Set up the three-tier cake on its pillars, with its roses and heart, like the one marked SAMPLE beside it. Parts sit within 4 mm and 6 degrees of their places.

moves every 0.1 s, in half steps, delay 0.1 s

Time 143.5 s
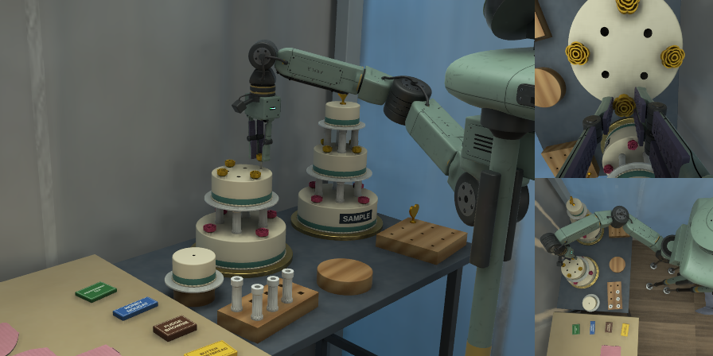C517 R503622673500600500440500580026e590584657

R500522500
R500518500
hold
R500504500
hold
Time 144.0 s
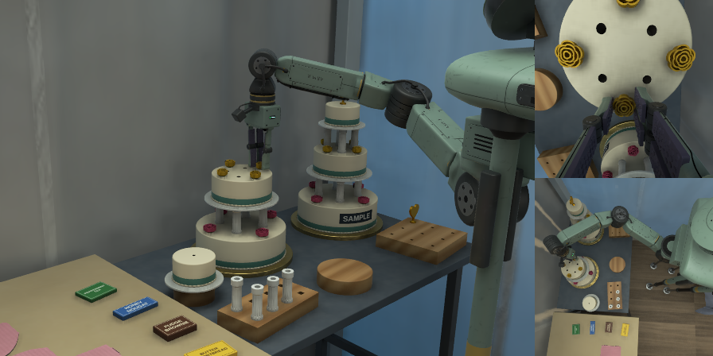C517 R503626673500600500440500580026e590585658

hold
hold
R499502501500500500512
hold
R500500500
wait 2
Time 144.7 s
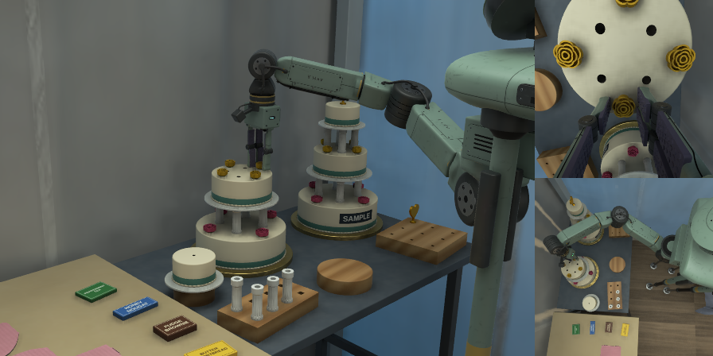C517 R503627673500600500440500580038e590585658

hold
R500490500
R500468500
R500450494
R502444485
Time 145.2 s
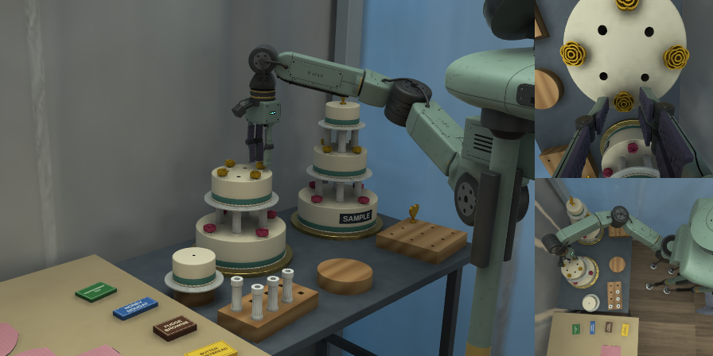C517 R503621672500600500440500580038e590583657

R506452462
R513472428
R517494403
R517516393
R517532393
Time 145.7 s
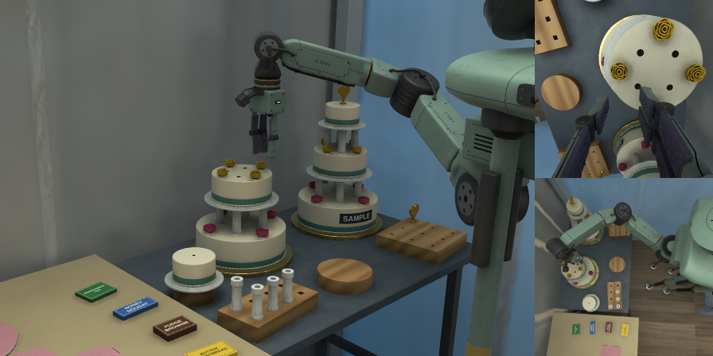C517 R507615654500600501440499580038e594578656

R518544392
R518550395
R516552396
R516554399
R516558399
